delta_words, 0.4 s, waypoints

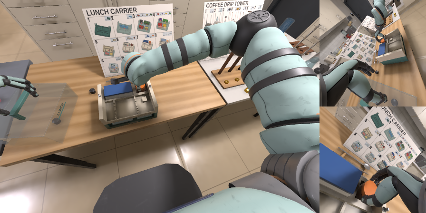R -65 416 358, -1 100 0, -4 0 100, 36, tips 12 14 104, 18 62 105, 3 63 105. L -367 299 176, 0 100 0, -52 0 -85, 61, tips 13 -3 104, 18 -76 105, 3 -76 106. Base. Camera 511, 5 86 51, 100 -6 0

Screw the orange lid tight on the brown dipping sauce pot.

R down 4 cw 9 close 15t502523495i499486497m501492498 L away 1 close 1t500500500i500500500m500500500 B500500500
